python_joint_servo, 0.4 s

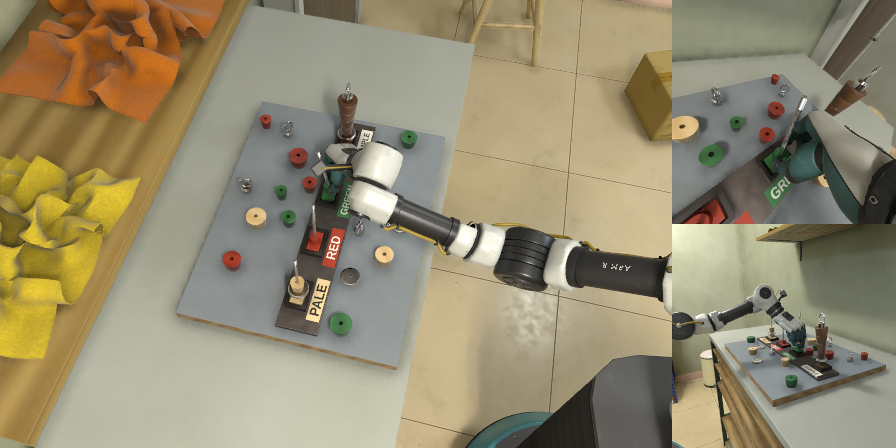R joints 48 24 61 -8 -77 63, 627 -517 77, 24 7 -97, 32 -95 1, 6, tips 15 32 124, 15 61 125, 7 45 63, -10 43 56, -22 41 51. Torso joints 317. Base. Camera 563 229 1162, 3 -51 -86, -100 -7 0
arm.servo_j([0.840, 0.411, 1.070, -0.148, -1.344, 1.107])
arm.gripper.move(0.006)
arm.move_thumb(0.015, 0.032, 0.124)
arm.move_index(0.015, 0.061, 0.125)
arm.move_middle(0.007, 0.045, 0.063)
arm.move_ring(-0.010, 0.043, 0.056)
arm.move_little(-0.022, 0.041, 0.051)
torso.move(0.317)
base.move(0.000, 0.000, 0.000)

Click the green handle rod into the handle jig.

arm.servo_j([0.848, 0.402, 1.049, -0.159, -1.333, 1.110])
arm.gripper.move(0.000)
arm.move_thumb(0.017, 0.047, 0.119)
arm.move_index(0.018, 0.047, 0.121)
arm.move_little(-0.021, 0.041, 0.052)
